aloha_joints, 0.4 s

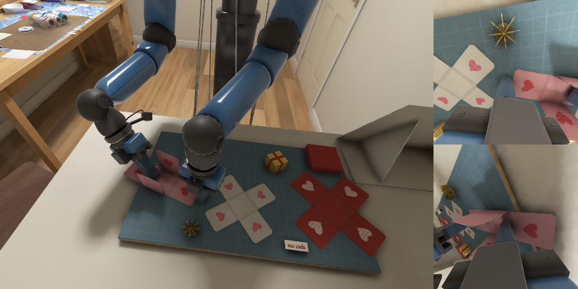R joints 11 9 81 33 -86 6, 519 -176 34, 17 52 -84, -25 -80 -55, 0. L joints -27 34 48 0 -83 9, 564 -30 30, 0 0 -100, -31 -95 0, 0. Torso joints 748. Base. Camera 849 11 537, -68 -3 -73, -12 99 6
[-0.470, 0.594, 0.846, -0.001, -1.443, 0.159, 0.00, 0.188, 0.151, 1.418, 0.574, -1.503, 0.098, 0.00, 0.748, 0.000, 0.000, 0.000]

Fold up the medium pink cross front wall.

[-0.484, 0.605, 0.825, -0.001, -1.434, 0.172, 0.00, 0.189, 0.153, 1.403, 0.573, -1.492, 0.090, 0.00, 0.747, 0.000, 0.000, 0.000]
